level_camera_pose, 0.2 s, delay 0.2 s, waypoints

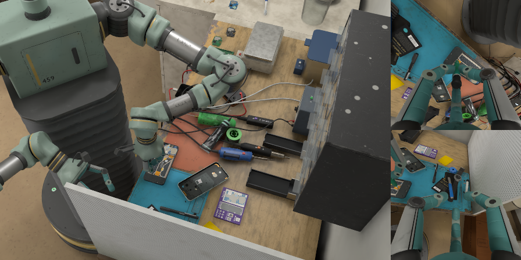R -250 1118 552, 78 50 -38, -51 15 -85, 36, tips 0 -26 146, 23 13 147, -22 12 146. L -127 1165 689, 0 100 0, -77 0 64, 6, tips 0 14 146, 9 -5 146, -8 -3 146. Base. Camera 1259, 1 82 58, 100 -1 0
R438779388578550462449515415036t500500500i500500500m500500500 L468791422500600500423500564006t500500500i500500500m500500500 B500500500

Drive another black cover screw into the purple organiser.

Rt500501500i499500499m501500500 L468791422500600500411500545034t501467476i469524469m529522472 B499500501
